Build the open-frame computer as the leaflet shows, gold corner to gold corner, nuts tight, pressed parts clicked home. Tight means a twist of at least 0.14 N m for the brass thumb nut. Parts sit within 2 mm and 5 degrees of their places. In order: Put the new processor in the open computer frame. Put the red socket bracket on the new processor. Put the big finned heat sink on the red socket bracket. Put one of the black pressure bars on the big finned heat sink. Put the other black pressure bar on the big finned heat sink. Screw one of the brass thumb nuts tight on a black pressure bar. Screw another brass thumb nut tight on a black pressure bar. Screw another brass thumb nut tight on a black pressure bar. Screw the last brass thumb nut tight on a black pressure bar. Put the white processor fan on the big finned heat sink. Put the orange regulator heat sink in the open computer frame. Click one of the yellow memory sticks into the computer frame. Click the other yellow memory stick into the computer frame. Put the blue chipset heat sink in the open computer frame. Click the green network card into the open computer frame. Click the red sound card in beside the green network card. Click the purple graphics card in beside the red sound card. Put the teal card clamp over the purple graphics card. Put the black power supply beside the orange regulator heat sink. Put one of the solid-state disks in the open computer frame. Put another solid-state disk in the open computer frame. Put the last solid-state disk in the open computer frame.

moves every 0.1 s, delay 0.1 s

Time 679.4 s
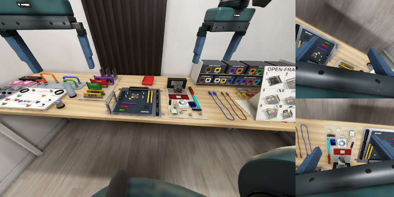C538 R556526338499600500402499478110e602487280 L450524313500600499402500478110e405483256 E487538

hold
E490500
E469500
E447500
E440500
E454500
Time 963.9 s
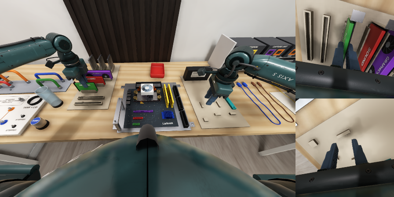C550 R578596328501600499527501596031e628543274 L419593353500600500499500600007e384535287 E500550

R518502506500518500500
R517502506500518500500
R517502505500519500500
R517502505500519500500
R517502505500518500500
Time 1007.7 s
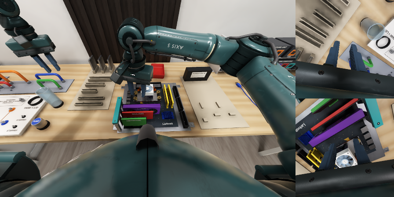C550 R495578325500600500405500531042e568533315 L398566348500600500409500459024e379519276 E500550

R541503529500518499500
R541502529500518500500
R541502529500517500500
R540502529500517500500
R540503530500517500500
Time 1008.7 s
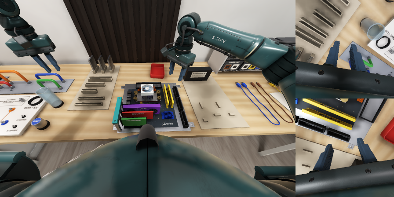C550 R541580357500600499445501583053e596536307 L398566348500600500409500459024e379519276 E500550

R540503530500518500500
R540503530500518499500
R541502530500517499500
R539502528501516500500
R534502525501514500500
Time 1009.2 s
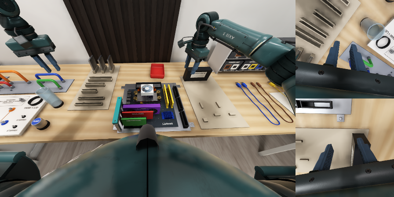C550 R564582373500600498476502597053e596536307 L398566348500600500409500459024e379519276 E500550

R528502521501512500500
R520501515500509499500
R514501510500506499500
R506500505
R502500502
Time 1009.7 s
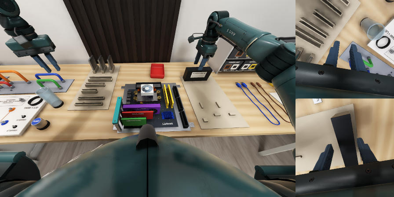C550 R579583383500600499497501600053e590535309 L398566348500600500409500459024e379519276 E500550

hold
hold
R499505500
R499509500
R500513500
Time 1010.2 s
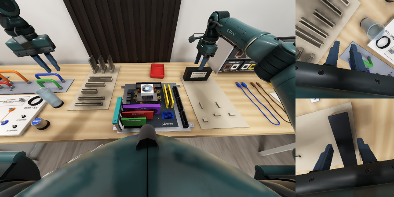C550 R579583383501600499497501600053e590535310 L398566348500600500409500459024e379519276 E500550

R500514500
R500514500
R500513500
R500511500
R500509500
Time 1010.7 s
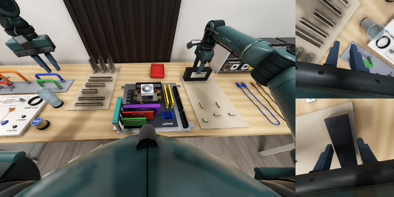C550 R579591383501600499497501600053e590538309 L398566348500600500409500459024e379519276 E500550

R500506500
R500503500
hold
R499500500500500501460
R499500500500500501460
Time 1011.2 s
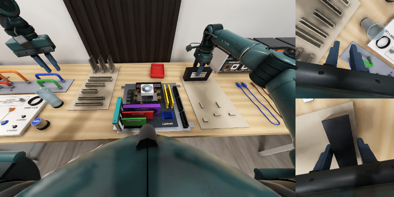C550 R579593383501600499497501600053e590540309 L398566348500600500409500459024e379519276 E500550

R500500500500500500460
R501500500500500500460
R500500500500500500490
R500500500500500500490
R500500500500500500490
hold
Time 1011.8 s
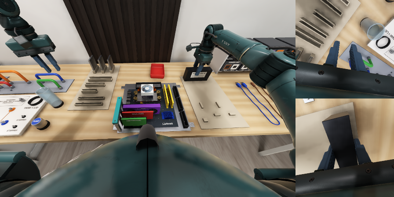C550 R579593383500600499497501600040e591540309 L398566348500600500409500459024e379519276 E500550

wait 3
R497492500
R492484498
R479479495
R466478492
R456484491500500499500
R451489490
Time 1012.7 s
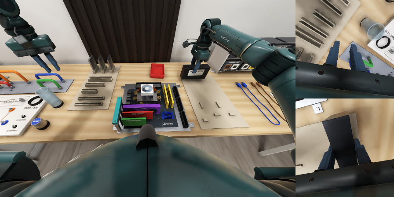C550 R570587381500600499497501600040e590537309 L398566348500600500409500459024e379519276 E500550

R449493488
R449494488
R449495488
R448495488
R449495489
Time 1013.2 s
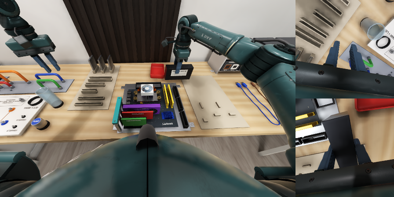C550 R542585375500600499497501600040e581537312 L398566348500600500409500459024e379519276 E500550

R449497489
R449500488
R451502488
R458504490
R467506492
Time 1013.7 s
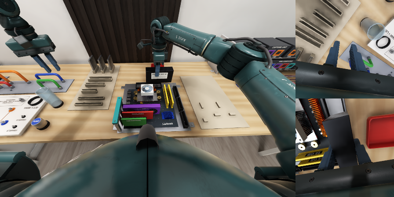C550 R514585370500600499497501600040e565537316 L398566348500600500409500459024e379519276 E500550

R477506495
R484503497
R492500498501501500500
hold
hold
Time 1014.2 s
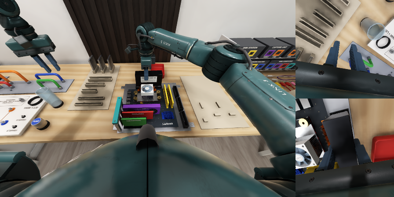C550 R501589367500600500497500600040e556538316 L398566348500600500409500459024e379519276 E500550

hold
R500498500
R500500500
R500502499
R500504499
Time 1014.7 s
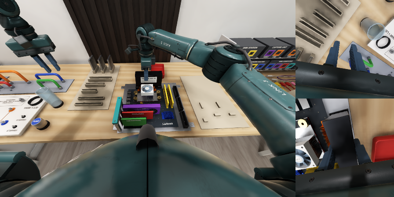C550 R501590367500600500498500600040e556539316 L398566348500600500409500459024e379519276 E500550

R500504500
R500504500
R500503499
R500502499
R500500500
